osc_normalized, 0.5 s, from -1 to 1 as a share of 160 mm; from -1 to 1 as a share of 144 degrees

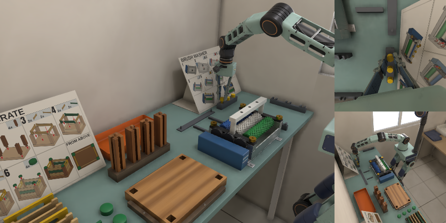R 644 -138 69, 0 0 -100, 97 25 0, 22. Base. Camera -48 1045 654, 60 -66 -45, -74 -68 0

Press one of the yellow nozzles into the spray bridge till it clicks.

[-0.172, 0.180, 0.297, 0.002, 0.000, 0.026, 1.00, 0.000, 0.000, 0.000]
